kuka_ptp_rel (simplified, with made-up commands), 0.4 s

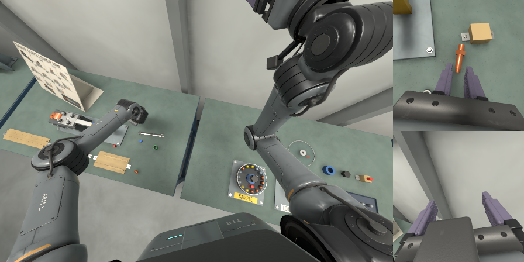R joints 43 5 -5 136 8 -97 -1, 538 -240 669, 99 0 -14, 0 -100 0, 94. L joints 66 26 -98 61 -58 -45 -10, 621 299 56, 38 43 -82, 74 -67 0, 27. Torso joints 582. Base. Camera 211 -11 826, 30 -7 -95, -21 -98 0

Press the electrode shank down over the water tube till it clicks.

L: PTP_REL {A1 -1.37, A2 -5.34, A3 2.22, A4 -10.17, A5 -1.14, A6 0.68, A7 1.64}
